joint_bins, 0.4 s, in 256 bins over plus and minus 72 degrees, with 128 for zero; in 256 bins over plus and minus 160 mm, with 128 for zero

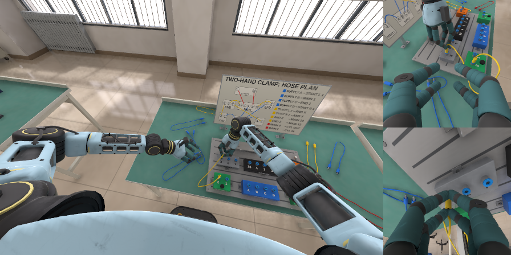R joints 41 14 -52 56 54 -87 149, 477 -112 82, -23 14 -96, -50 -87 -1, 0, tips 19 -2 130, 19 7 133, -19 8 131, -19 -4 131. L joints 53 56 -97 112 68 -13 74, 402 48 177, 27 -75 -61, -94 -34 0, 23, tips 19 20 131, 19 -19 131, -19 -19 131, -19 19 131. Torso joints 887. Base. Camera 124 16 766, 58 11 -81, 18 -98 0

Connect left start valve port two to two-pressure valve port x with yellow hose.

128 129 128 132 128 126 130 0 128 106 144 128 154 158 128 153 155 128 101 157 127 128 128 129 127 128 129 51 128 128 128 128 128 128 128 128 128 128 128 128 128 128 128 128
